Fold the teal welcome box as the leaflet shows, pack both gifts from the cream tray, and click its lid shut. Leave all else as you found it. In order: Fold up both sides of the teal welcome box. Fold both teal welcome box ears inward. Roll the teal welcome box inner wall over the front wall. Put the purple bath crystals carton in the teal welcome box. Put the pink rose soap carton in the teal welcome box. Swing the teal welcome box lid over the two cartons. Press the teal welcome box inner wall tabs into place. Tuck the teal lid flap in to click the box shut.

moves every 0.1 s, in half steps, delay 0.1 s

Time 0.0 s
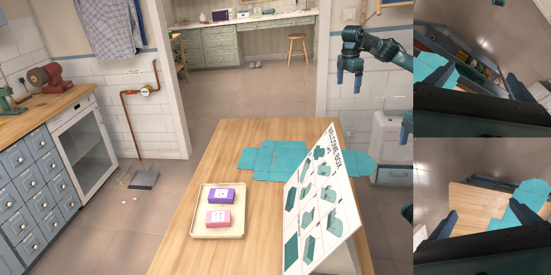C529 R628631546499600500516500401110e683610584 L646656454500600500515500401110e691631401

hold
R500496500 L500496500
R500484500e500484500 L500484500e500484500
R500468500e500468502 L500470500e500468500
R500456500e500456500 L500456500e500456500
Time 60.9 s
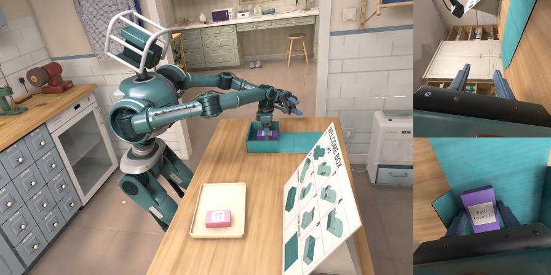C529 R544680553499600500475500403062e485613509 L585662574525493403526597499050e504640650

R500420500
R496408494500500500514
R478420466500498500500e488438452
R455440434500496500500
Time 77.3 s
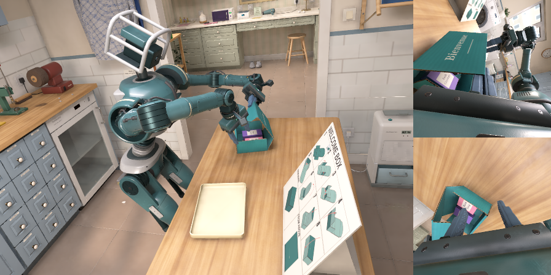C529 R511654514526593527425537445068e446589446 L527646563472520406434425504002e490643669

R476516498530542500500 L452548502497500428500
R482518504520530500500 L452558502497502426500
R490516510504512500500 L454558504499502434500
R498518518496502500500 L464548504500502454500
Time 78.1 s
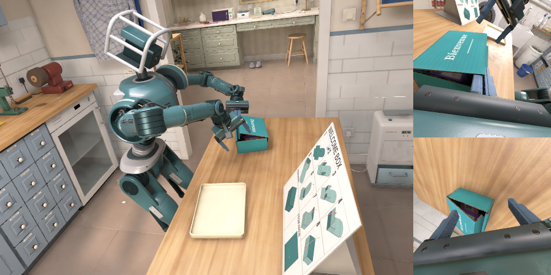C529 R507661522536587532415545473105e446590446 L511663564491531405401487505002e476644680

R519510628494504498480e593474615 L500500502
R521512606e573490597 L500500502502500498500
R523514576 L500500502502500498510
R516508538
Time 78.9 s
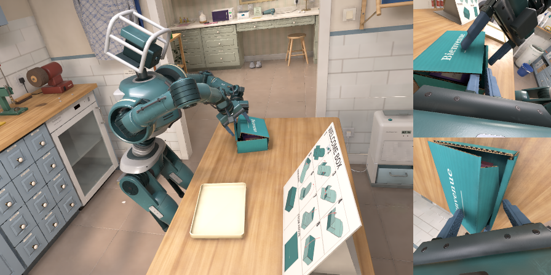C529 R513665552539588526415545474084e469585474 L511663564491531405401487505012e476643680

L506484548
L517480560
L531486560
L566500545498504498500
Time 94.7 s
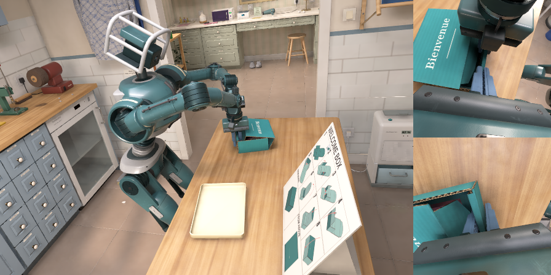C529 R507680542500600500400500503018e477593483 L508665562498576435400501503002e492632671

hold
hold
R502502500500500500495
hold
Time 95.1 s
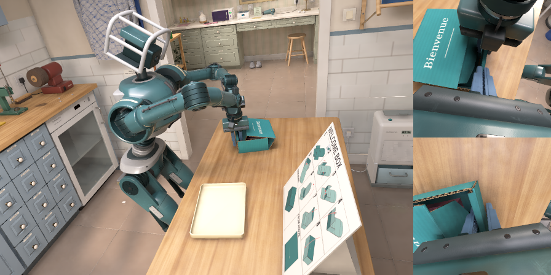C529 R507680542500600500400500503018e477593483 L508665562498576435400501503002e492632671

R502502498500500500497
hold
hold
L504524498504500512500
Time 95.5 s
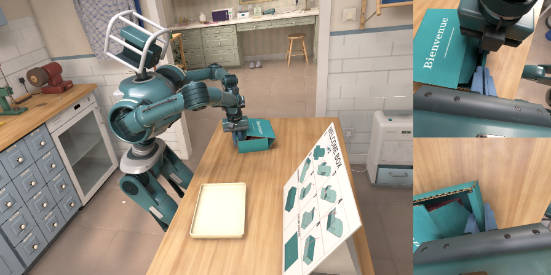C529 R507680542500600500400500503011e477593483 L508665562498576435400501503002e492632671

L504524498504500524500
L506526498504498526500
L506528496504498524500
hold
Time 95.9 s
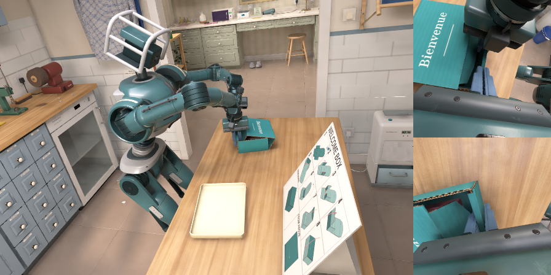C529 R507680542500600500400500503011e477593483 L509665562488575435401488504002e494633669

R502500500 L504526496504500504500
hold
hold
R504500500500500500503 L502512500504498500490
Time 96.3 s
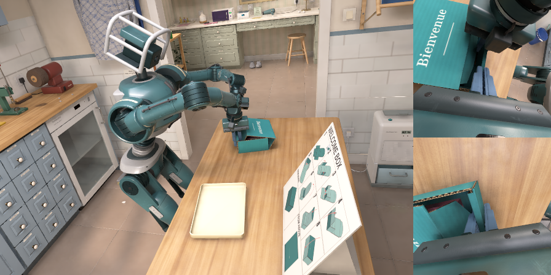C529 R507680542500600500400500503011e477593483 L509665562483574435402481504002e494634668

L504492504
L512464504
L528438502
L554446501
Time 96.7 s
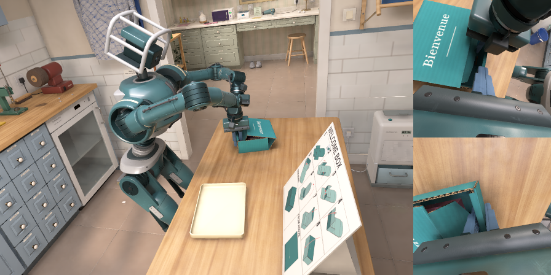C529 R508680542500600500400500503014e476593483 L511660562484575436402481503000e495632668

L578472501500502502500
L584500501
L576520501500500502500e518504474
R500502500 L558536501e514506478
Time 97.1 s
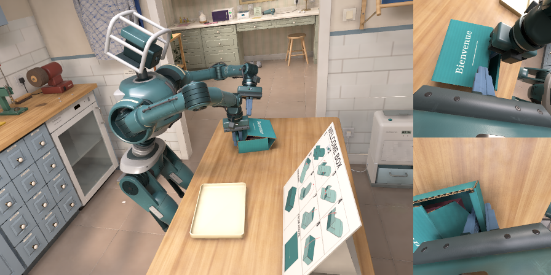C529 R508680542500600500400500503014e476592483 L527656562482575436402480504000e499631662

L540542500
L520538500
R500498500 L506526500
R500486500 L500514500
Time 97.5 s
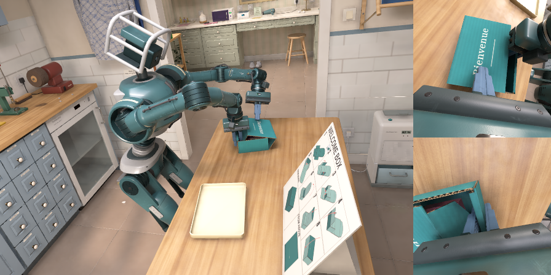C529 R508680542500600500400500503014e477593483 L534663562482575436402479504000e501633659

R500472500
R502458500
R502446500
R500438500
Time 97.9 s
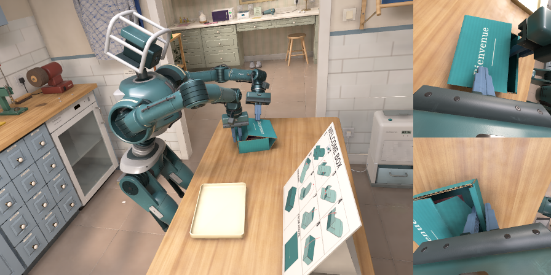C529 R508675542500600500400500503014e475590483 L534664562483575436402480503000e501633659

R498440502502498498511
R498444506506488488500
R498454510512480478540 L498506500502500502500
R506472514514474470540
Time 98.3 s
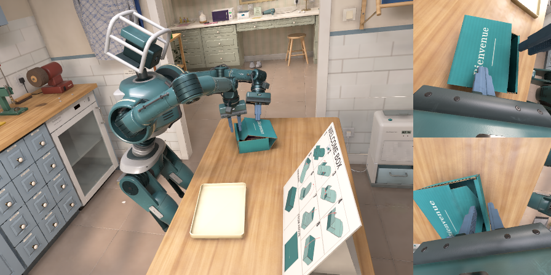C529 R507661543506600503400506497029e471584480 L534664562483575436402480503000e501633659

R514488520516472466540
R520500524518472464537
R520506526516472466500
R516506528512476474500
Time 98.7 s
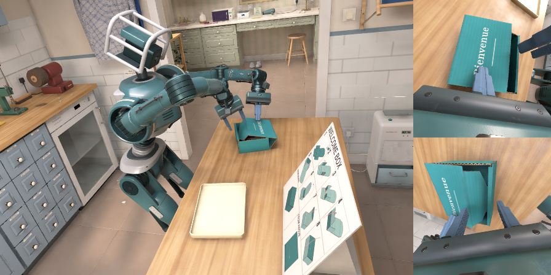C529 R510658547527595517406530481061e467582473 L534664562482575436402480503000e501633659

R512502526510484480500
R506502516506492490500
hold
R500500500500498500500
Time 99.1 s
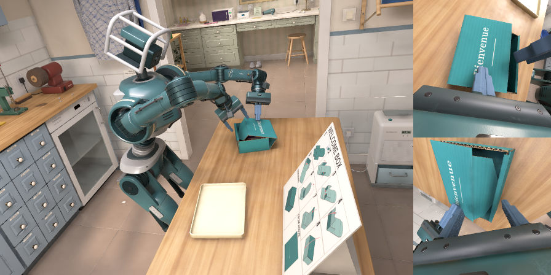C529 R512659552538589527415545472080e467583472 L534664562482575436402480503000e501633659

Re498494502
hold
hold
hold
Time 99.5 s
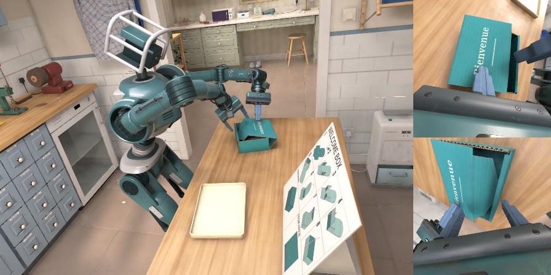C529 R512659552538588528415545471080e467583472 L534664562482575436402480503000e501633659

hold
R502502500
R502504498
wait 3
R502514490 L498504500
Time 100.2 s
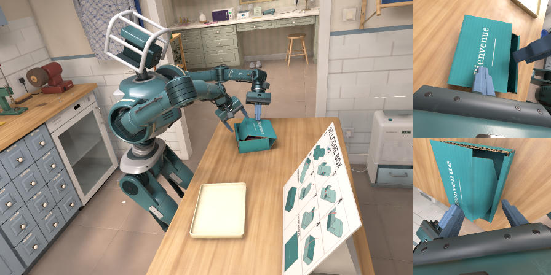C529 R512659552537589528415545471080e467583472 L534664562482575436402480503000e501633659

R506528480500498500500 L500502500500500500512
R506530484 L516502496494502498500
R506524494500498500500 L534502492484502496500
R508514500 L556498485474504494500
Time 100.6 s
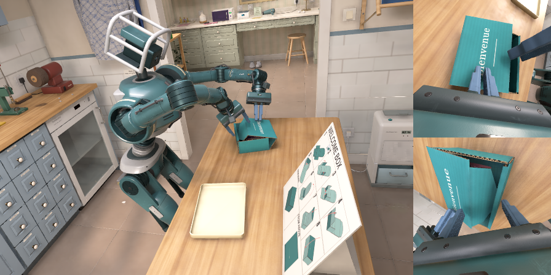C529 R513664549537589528416545471080e467586470 L536664562483574435402480504012e501634659

R508506500 L572494481466506490500
L578504475460506488500
L576518473460506488500
L554532471462506490500
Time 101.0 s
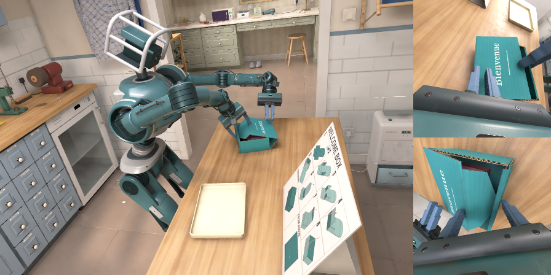C529 R514665549537588528416545470080e468587470 L550664558483557419401488512012e503640652

L528538474464506490500
L500532480472504492500
L480522486480502494500
L468510490
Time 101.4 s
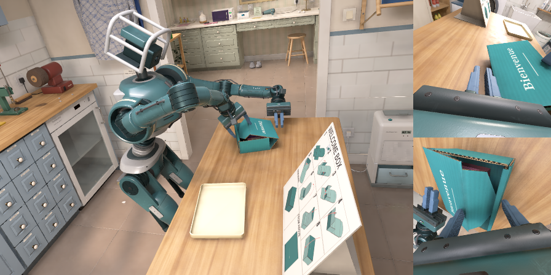C529 R514666549537588528416545470080e468587470 L557671553482535408402498518012e503651644

L462502494496500498500
L456504496
L458506498502502502500
L468500498
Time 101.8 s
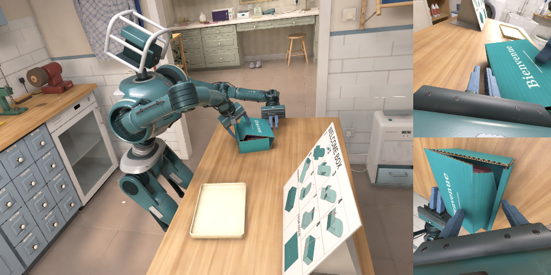C529 R514666549537589528416545470080e468587470 L551671552484530406402501517011e499655649

R502500500500500498500 L478502500
L488502500
hold
hold
